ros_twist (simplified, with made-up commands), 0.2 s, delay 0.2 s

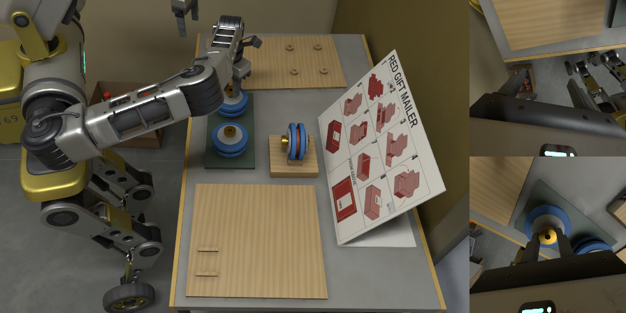R 469 46 97, 0 0 -100, 54 -84 0, 33. L 400 322 141, 0 0 -100, -58 -82 0, 83. Base. Camera 269 -777 909, 15 58 -80, 97 -25 0

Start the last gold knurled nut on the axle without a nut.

right_twist: {linear: {x: -0.002, y: 0.001, z: -0.001}, angular: {x: 0.00, y: 0.00, z: -1.99}}
right_gripper: {position: 0.028}
left_twist: {linear: {x: 0.000, y: 0.000, z: 0.000}, angular: {x: 0.00, y: 0.00, z: 0.00}}
left_gripper: {position: 0.083}
cmd_vel: {linear: {x: 0.000, y: 0.000}, angular: {z: 0.00}}
